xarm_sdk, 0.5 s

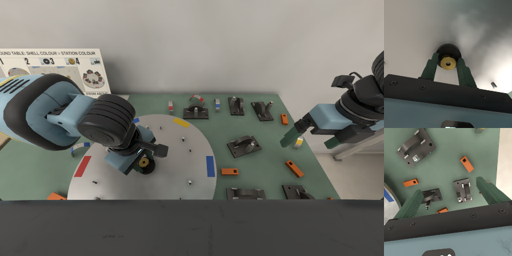R 353 -310 1005, 0 0 -100, -4 -100 0, 110. L 332 147 920, 1 1 -100, -87 49 0, 38. Base. Head 0 54. Camera 185 0 1306, 59 0 -81, 0 -100 0
right.set_servo_cartesian([352.8, -310.2, 1005.2, 179.8, -0.1, -2.3])
right.set_gripper_position(850)
left.set_servo_cartesian([331.7, 147.3, 920.3, -179.9, 0.5, -119.4])
left.set_gripper_position(293)
base.move(0.0, 0.0, 0.0)
head.move(-0.1, 54.1)

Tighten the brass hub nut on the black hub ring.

right.set_servo_cartesian([352.7, -310.1, 1005.2, 179.8, 0.0, -2.3])
left.set_servo_cartesian([331.7, 147.3, 920.3, -179.9, 0.5, -115.7])
left.set_gripper_position(0)
base.move(0.1, 0.0, 0.0)
